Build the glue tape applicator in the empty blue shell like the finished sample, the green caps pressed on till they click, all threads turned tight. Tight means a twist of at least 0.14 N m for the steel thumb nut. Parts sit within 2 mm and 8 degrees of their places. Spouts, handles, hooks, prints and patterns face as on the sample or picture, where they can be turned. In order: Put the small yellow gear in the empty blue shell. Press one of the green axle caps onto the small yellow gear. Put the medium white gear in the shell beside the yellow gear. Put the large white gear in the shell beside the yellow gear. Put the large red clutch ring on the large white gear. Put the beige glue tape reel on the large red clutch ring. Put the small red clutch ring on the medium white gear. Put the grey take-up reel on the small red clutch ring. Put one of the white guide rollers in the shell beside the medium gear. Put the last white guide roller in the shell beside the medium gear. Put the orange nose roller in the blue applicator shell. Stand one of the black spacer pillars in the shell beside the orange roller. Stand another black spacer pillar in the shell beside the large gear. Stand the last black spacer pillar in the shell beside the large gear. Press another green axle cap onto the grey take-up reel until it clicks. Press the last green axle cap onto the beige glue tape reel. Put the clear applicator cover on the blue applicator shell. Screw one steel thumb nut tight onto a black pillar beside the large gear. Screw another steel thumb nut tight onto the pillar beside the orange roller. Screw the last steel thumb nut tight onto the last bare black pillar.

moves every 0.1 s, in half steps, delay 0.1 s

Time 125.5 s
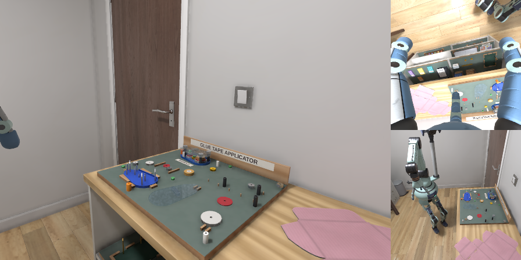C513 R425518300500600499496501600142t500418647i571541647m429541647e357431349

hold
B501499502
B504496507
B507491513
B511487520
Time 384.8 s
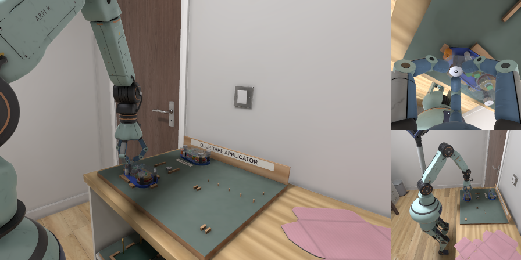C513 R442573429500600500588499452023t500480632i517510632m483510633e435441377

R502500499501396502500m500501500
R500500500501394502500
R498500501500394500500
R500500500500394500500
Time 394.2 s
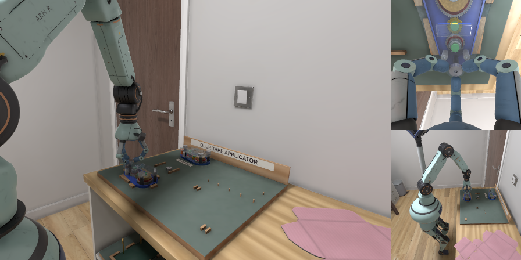C513 R442573429500600500406500465024t500480633i517510633m482510633e435441377

R500500500500394500500
R500500500500400500500
R500500500500438500500
hold
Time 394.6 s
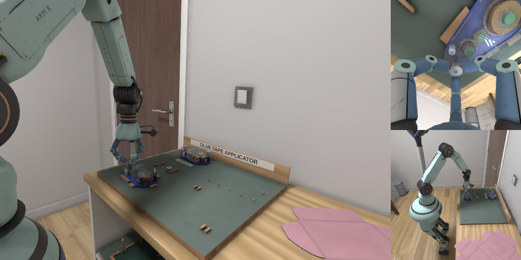C513 R443573429500600500458500409024t500480633i517510633m482510633e435441377

hold
hold
R500500500500506500500t500505500i496498500m504498500
R500500500500514500500
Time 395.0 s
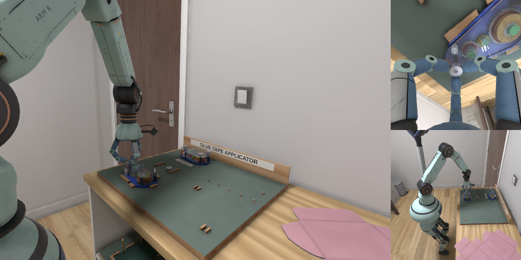C513 R442573429501600500466500406024t500480633i517510633m482510633e435441377

R500502500500532500500t500505500i496497500m504498500
R500502500500550500500t500499500i500499500m504497500
R500502500500574500500t500503498i495497497m505497497
R500504500500596500500t500507495i489495493m509494493
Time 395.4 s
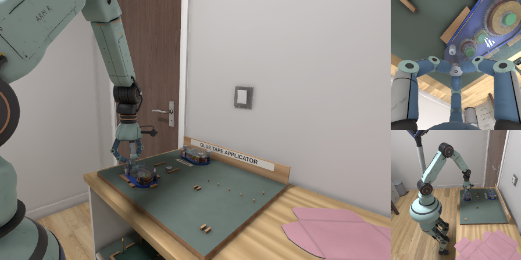C513 R442573429500600500447500415018t500483633i515508633m486509633e435441377

R500504500500604500500t500511493i485493489m513492489
R500504500500606500500m512492490
R500504500499606498500
R500504500499606498500i486494491
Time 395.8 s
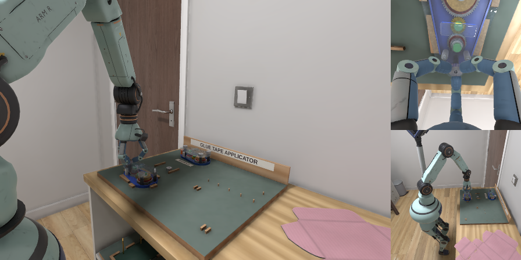C513 R442573429500600500401500485016t500484632i514507632m487508632e435441377

R500506500500604497500m512492491
R500506500502604499500
R500508500500606500500
R500508500500606500500
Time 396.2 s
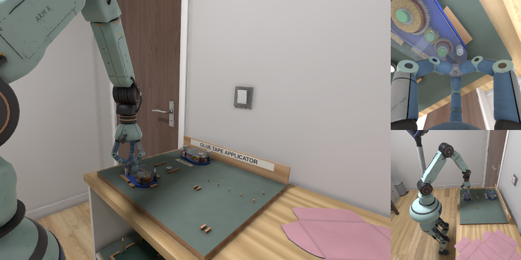C513 R442573429501600501420500560016t500484632i514507632m487508631e435441377

R500508500499606498500
R500508500499604498500
R500508500500606500500
R500508500500608500500
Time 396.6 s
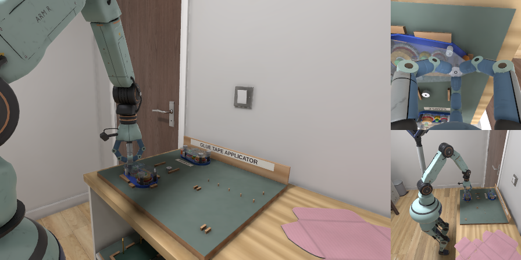C513 R442573429501600500477500597016t500484632i514507631m487508631e434441377

R500508500500604500500
R500508500499604498500
R500508500499606498500
R500508500500604500500i486495491m511491491
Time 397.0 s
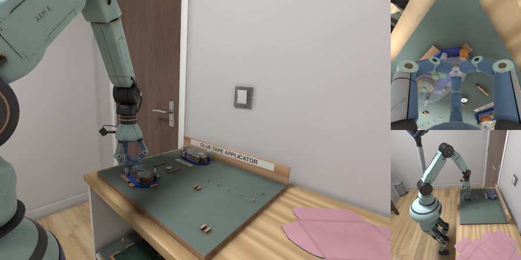C513 R443573429501600500562499578016t500484632i514507631m487509631e435442377

R500508500500606500500
R500508500500606500500
R500508500499608498500
R500506500499602498500i484497492m509488492
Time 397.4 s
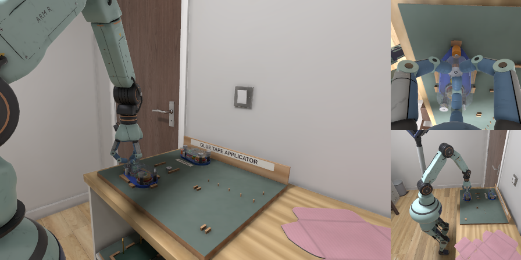C513 R443574429501600500599499512016t500484632i515506631m488510631e435442377

R500506500500578500500
R499506498500552500500
R499506498500538500500i483500491m508485491
R500500500500496500500
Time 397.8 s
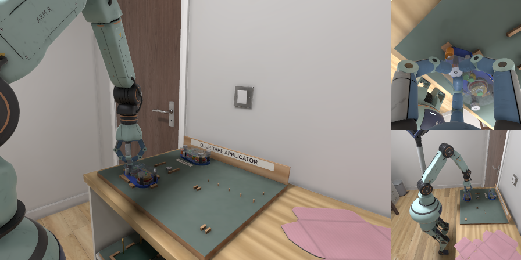C513 R443574429501600500592499461016t500484632i516505631m489511631e435442377

hold
hold
hold
hold
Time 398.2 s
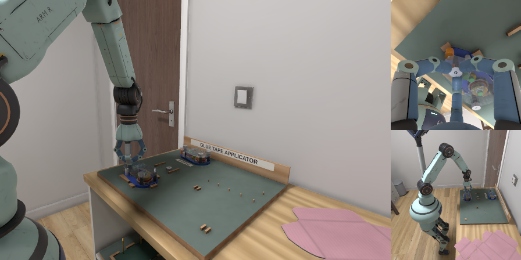C513 R443574429501600500594499466016t500484632i515506631m488510631e435442377

Rt500508495i486499493m508488493
R500500500t500503498i494500497m503495497
Rt500499500i501500500m499500500
Rt500497500i502501500m498501500
R500500500t500495500i504503500m496502500
Rt500494500i504505500m495502500
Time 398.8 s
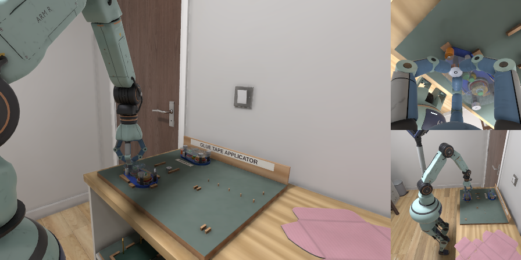C513 R443573429501600500594499465021t500481632i517506632m486511632e435442377

Ri503505501m495501501
Rt500498501
Rm498499501
hold
R500498500
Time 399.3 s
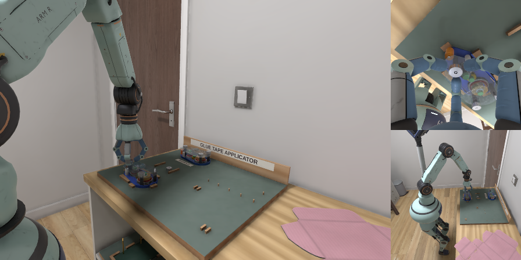C513 R443573429501600500594499465030t500477633i520511632m481512633e435442377

R500496500
R500494500
R500482500500490500500
R503470500500474500500
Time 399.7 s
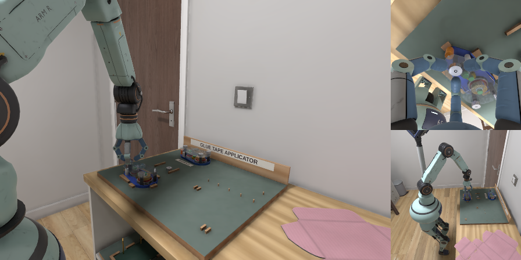C513 R443571429501600500595499468030t500477633i520511633m480511633e434440376

R526466505500450500500
R558470514501430502500
R583484518500418503500
R596496521498416501500
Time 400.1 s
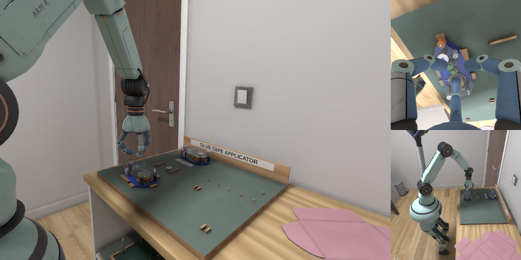C513 R454565431500600500599500515030t500477633i520511633m480511633e439440373

R598504524500416500500
R597508523500414500500
R578526517500416500500
R556548511500416500500
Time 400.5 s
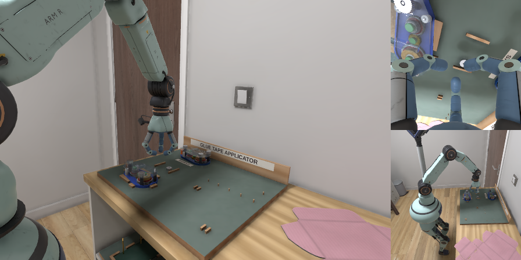C513 R474568436500600499571501571030t500477633i520511633m480511633e449447377

R529552509502416499500
R510544503503418500500
R500528500502444499500
R499510498500478500500
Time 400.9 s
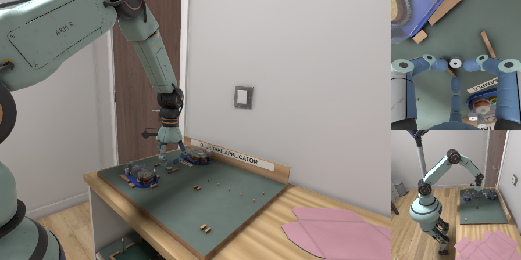C513 R478577437500600500526500597030t500477633i520511633m480511633e452452381

R500500500500496500500
hold
hold
R500508500
R500518500
